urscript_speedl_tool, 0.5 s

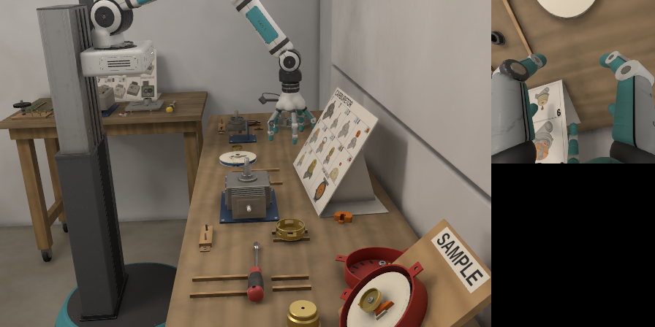R 137 502 1685, 0 100 0, 93 0 37, 135, tips 0 -75 147, 72 -24 147, 44 61 147, -44 62 146, -72 -23 147. Base. Camera 1446, -1 34 94, 100 4 0

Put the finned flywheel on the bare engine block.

speedl(in_tool([-0.001, 0.000, 0.000, 0.00, 0.00, 0.00]), a=5)
rq_move(36)
set_thumb([0.000, 0.000, 0.000])
set_index([0.000, 0.000, 0.000])
set_middle([0.000, 0.000, 0.000])
set_ring([0.000, -0.002, 0.002])
set_little([0.000, 0.000, 0.000])
set_base([-0.004, -0.037, -0.009])
